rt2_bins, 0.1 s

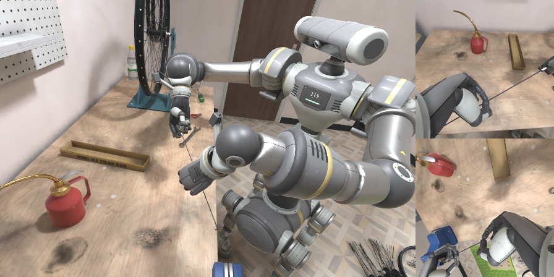R 599 -177 1084, 37 90 -25, 3 -28 -96, 0, tips 14 31 90, 16 45 92, 6 36 58, -9 34 52, -18 34 47. L 644 -54 1045, -59 -32 -74, -79 42 45, 0, tips 15 -33 91, 16 -43 91, 6 -37 57, -8 -34 51, -18 -34 47. Camera 938 215 1413, -64 -55 -54, -71 69 13

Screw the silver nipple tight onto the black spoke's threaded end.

0 128 128 128 142 166 119 255 128 128 128 128 128 128 128 128 128 128 128 128 128 128 128 128 128 128 128 128 128 255 128 128 128 128 128 128 128 128 128 128 128 128 128 128 128
